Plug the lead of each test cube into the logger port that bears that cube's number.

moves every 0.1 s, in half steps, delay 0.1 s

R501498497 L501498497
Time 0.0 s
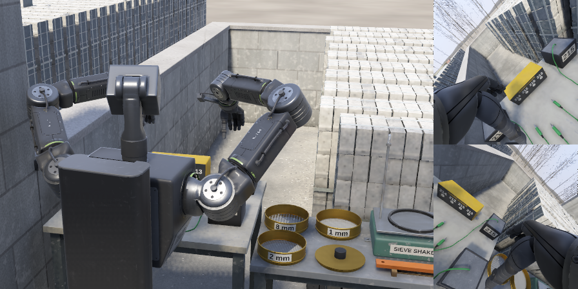C519 R510644696500600500528500596081t513490603i518589604m503590605r489590602l476588586e548600611 L439649730500600500472500404081t513510603i518411604m503410605r489410602l476412586e370614663

hold
Li501500500r500509501l500502501
Lm501500500r500536496l502520506
Li502500500m502500500r502554473l505545497
Lr502543457l506551473
Lr502520462l503532461
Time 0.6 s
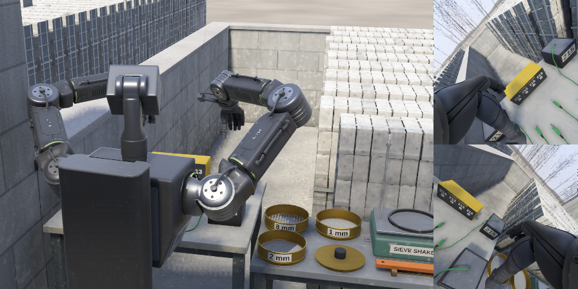C519 R510644696500600500528500596081t513490603i518589604m503590605r489590602l476588586e548600611 L439649729500600500472500404081t513510603i519411604m504410605r490447596l478435591e370614663

Lr501503481l501510471
Ll500500486
Lr500499496l501499495
R501496497 L499496498
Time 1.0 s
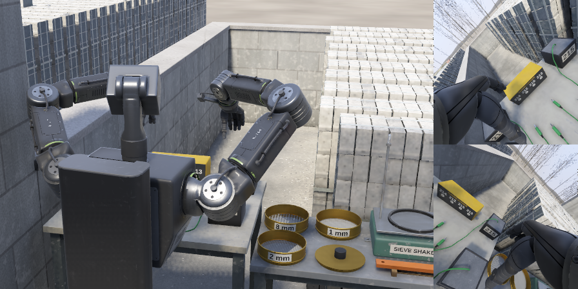C519 R510644696500600500528500596081t513490603i518589604m503590605r489590602l476588586e548600611 L439649729500600500472500404081t513511603i520411604m505410605r492467559l482468553e370614663

R501490497e499492503 L499488498e503492501
R499478498e499480503 L501478497e503480501
R498466497e499466503 L500464496e504466502
R500454496e499456503 L500454496e504456502
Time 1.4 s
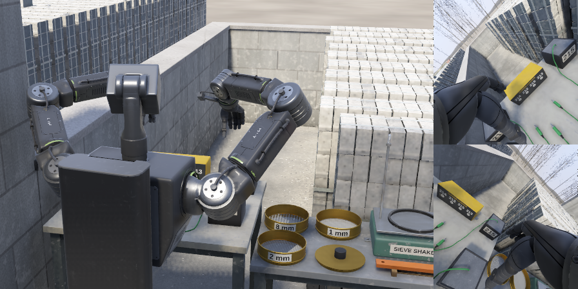C519 R510643696500600500528500596081t513490603i518589604m503590605r489590602l476588586e547598611 L439648730500600500472500404081t513511603i520411604m505410605r492466556l482467550e370613663

R500442496e499450503 L500442496e504450502
R501436497e499446503 L501436497e505444502
R501436497e498446504 L501436497e505444502
R501440497e498448504 L501440497e505446502
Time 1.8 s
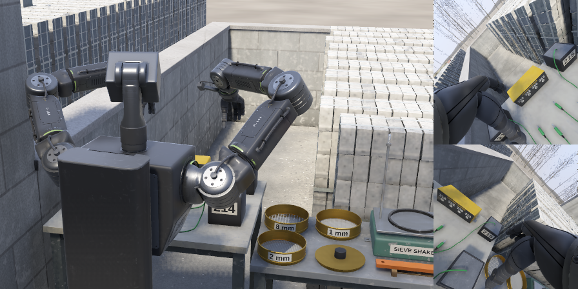C519 R509635696500600500528500596081t513490603i518589604m503590605r489590602l476588586e547590611 L439640729500600500472500404081t513511603i520411604m505410605r492466556l482467550e370604663

R501446497e499450503 L499446498e504450502
R501448497e499450503 L499446498e504450502
R499446498e499450503 L499446498e504448502
R501448497e499450503 L501446497e504448502
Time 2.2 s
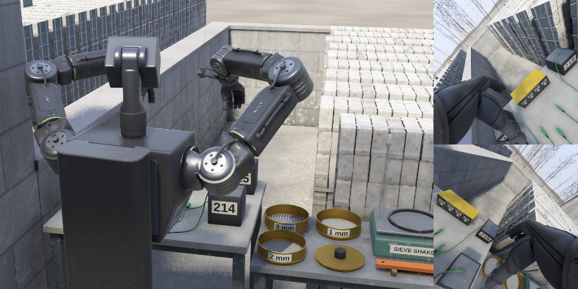C519 R510624696500600500528500596081t513490603i518589604m503590605r489590602l476588586e547581611 L439629729500600500472500404081t513511603i520411604m505410605r492466556l482467550e371595663

R501450497e500450504 L501448497e504450502
R501448497e499448503 L501446497e504448502
R501444497e498448504 L501444497e504448502
R501446497e498448504 L501446497e504448502
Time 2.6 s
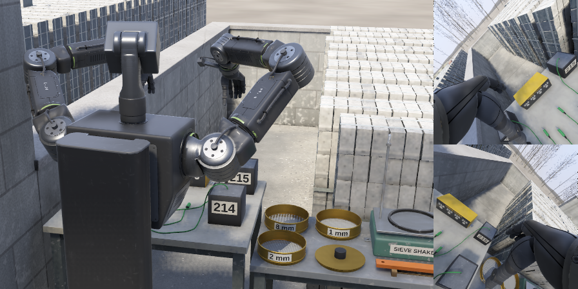C519 R510616696500600500528500596081t513490603i518589604m503590605r489590602l476588586e547572611 L439620730500600500472500404081t513511603i520411604m505410605r492466556l482467550e371586663

R501446497e499450503 L500446496e504448502
R501448497e500450504 L500448496e502450503
R499446498e500448504 L501446497e504448502
R498444497e499446503 L501444497e504446502
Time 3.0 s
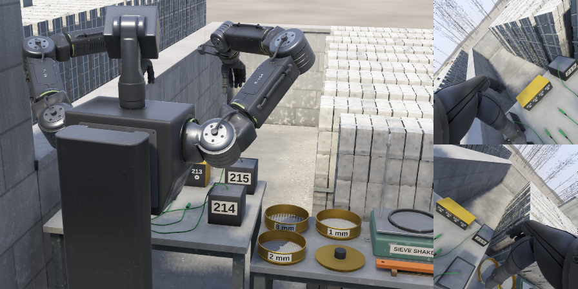C519 R510608696500600500528500596081t513490603i518589604m503590605r489590602l476588586e547563611 L439613729500600500472500404081t513511603i520411604m505410605r492466556l482467550e371577663

R500442496e499446503 L501442497e504444502
R500442496e499446503 L499442498e504444502
R501444497e499446503 L500444496e504446502
R501446497e498448504 L500444496e504446502
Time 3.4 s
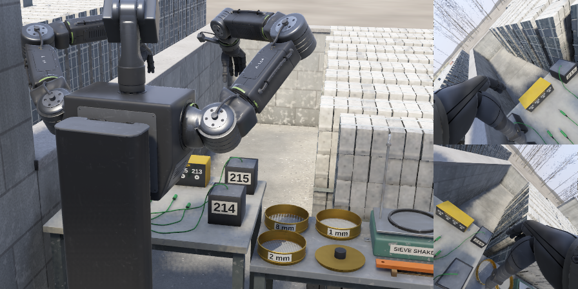C519 R510597696500600500528500596081t513490603i518589604m503590605r489590602l476588586e547554611 L439602730500600500472500404081t513511603i520411604m505410605r492466556l482467550e371568663

R501450497e499450503 L501448497e504450502
R501458497e500452504 L501456497e502452503
R501468497e500462504 L501470497e502462503
L501482497
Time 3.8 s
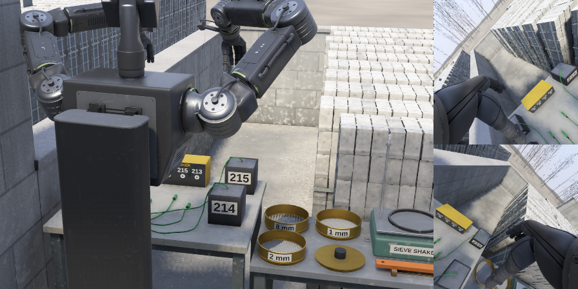C519 R510589696500600500528500596081t513490603i518589604m503590605r489590602l476588586e547545611 L439593730500600500472500404081t513511603i520411604m505410605r492466556l482467550e370559663

hold
hold
hold
B500500499
B501501494
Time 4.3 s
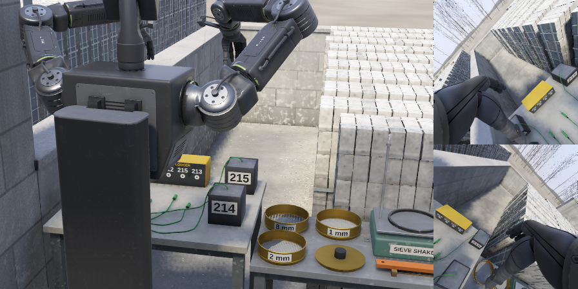C519 R510587697500600500528500596081t513490603i518589604m503590605r489590602l476588586e548542611 L439592730500600500472500404081t513511603i520411604m505410605r492466556l482467550e370556663

B501502487
B502503479
R501498497 B503504471
L501498497 B504505463
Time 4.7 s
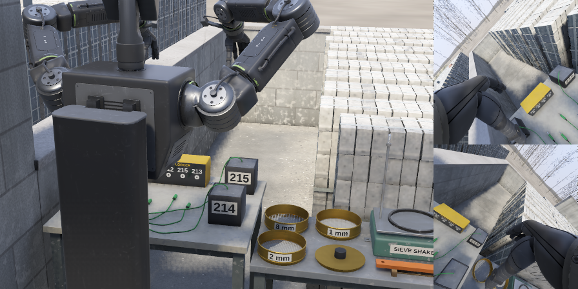C519 R512587695500600500531500595081t513490603i518589604m503590605r489590602l476588586e548542608 L443591730500600500469500405081t513511603i520411604m505410605r492466556l482467550e373556666

B504506456
B505507450
B505508444
B506508438
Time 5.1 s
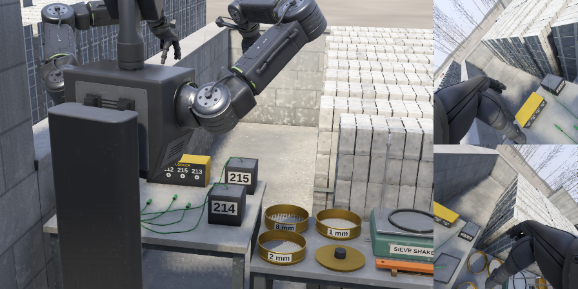C519 R528587688500600500544500590081t513490603i518589604m503590605r489590602l476588586e551542597 L463592732500600500456500410081t513511603i520411604m505410605r492466556l482467550e385556678

B507509433
B507510429
B507510425
B508510422
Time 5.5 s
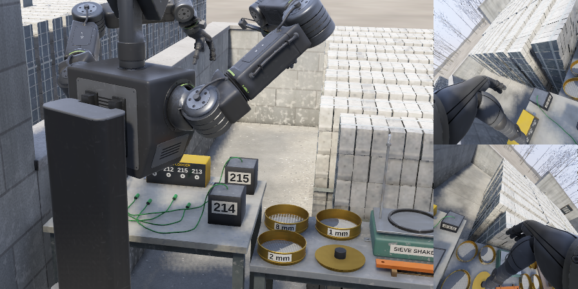C519 R547587673500600500561500579081t513490603i518589604m503590605r489590602l476588586e551542580 L493591729500600500439500421081t513511603i520411604m505410605r492466556l482467550e405556692

B509511420
B509511418
B508511417
B508511417
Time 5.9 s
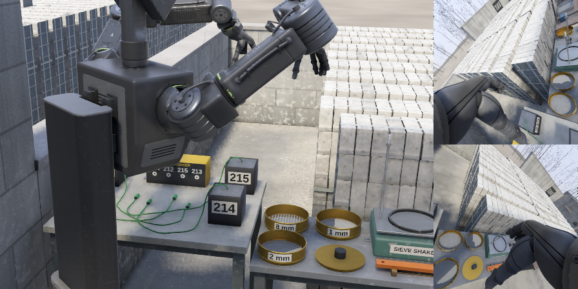C519 R566587650500600500578500562081t513490603i518589604m503590605r489590602l476588586e548542559 L527591718500600500422500438081t513511603i520411604m505410605r492466556l482467550e433556703

B508511418
B508510420
B508510422
B508510425
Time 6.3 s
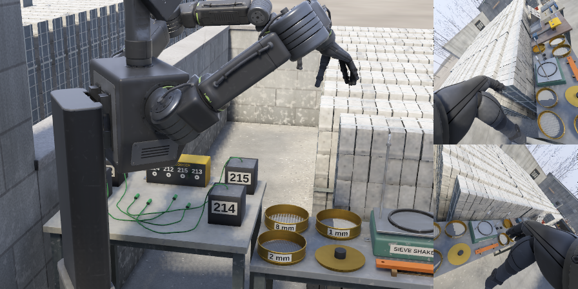C519 R579587623500600500591500541081t513490603i518589604m503590605r489590602l476588586e539542539 L558591699500600500409500459081t513511603i520411604m505410605r492466556l482467550e463556707

B507510429
B507509433
L495498498 B506509438
B506508444
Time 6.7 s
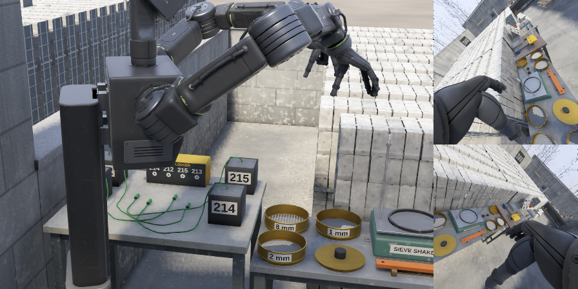C519 R585587597500600500598500520081t513490603i518589604m503590605r489590602l476588586e527542524 L581592675500600500402500480081t513511603i520411604m505410605r492466556l482467550e490556705

B505507450
B504506456
B503505464
B503504471
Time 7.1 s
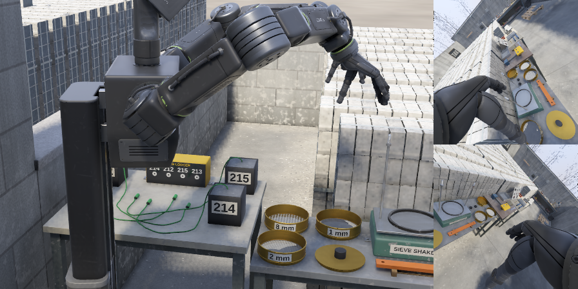C519 R585587580500600500600500506081t513490603i518589604m503590605r489590602l476588586e517542515 L592591658500600500400500494081t513511603i520411604m505410605r492466556l482467550e508556699

B502503479
B501502486
hold
hold
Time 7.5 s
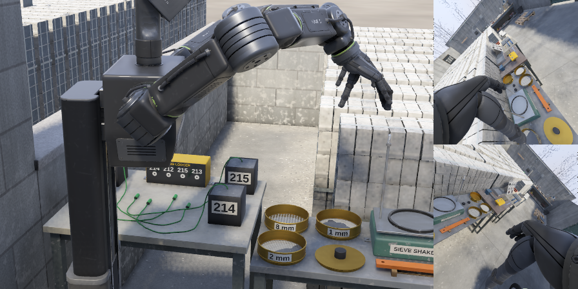C519 R584587570500600500600500497081t513490603i518589604m503590605r489590602l476588586e512542512 L598592647500600500400500502081t513511603i520411604m505410605r492466556l482467550e516556696

hold
hold
hold
hold
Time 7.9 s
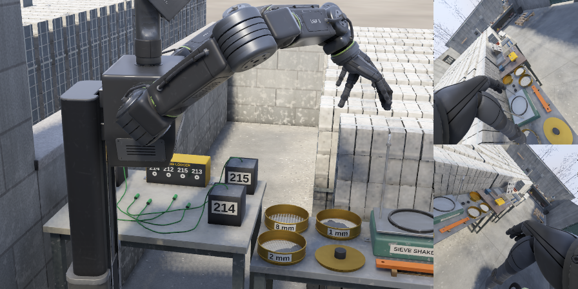C519 R584587570500600500600500497081t513490603i518589604m503590605r489590602l476588586e512542512 L598591647500600500400500503081t513511603i520411604m505410605r492466556l482467550e516556696

L499498498497498499500
L502498496491496496500
L510496494481492490500
L520494491468486484500
L528490489453482478500
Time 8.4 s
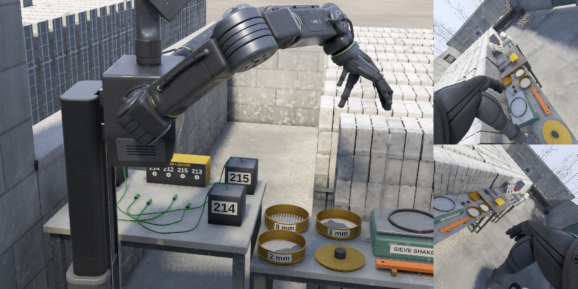C519 R584587570500600500600500497081t513490603i518589604m503590605r489590602l476588586e512542512 L599591646502600495400502500081t513511603i520411604m505410605r492466556l482467550e516557697

L535484492439476473500
L536474495425474469500
L537464504411474465500
L530458520400476462500e473576554
